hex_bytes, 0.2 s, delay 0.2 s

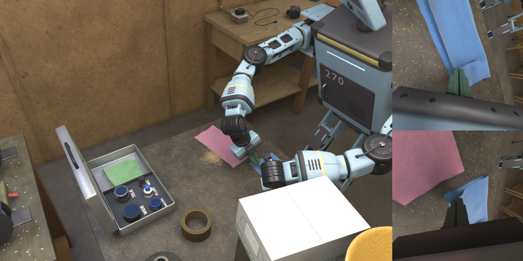R 232 900 875, 49 87 -1, 78 -43 45, 2. L 312 899 733, 39 83 40, 92 -38 -10, 1. Base. Camera 930, 0 65 76, 100 0 0

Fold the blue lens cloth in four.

800800800800800800CD68038047F4800800800CB9800800800
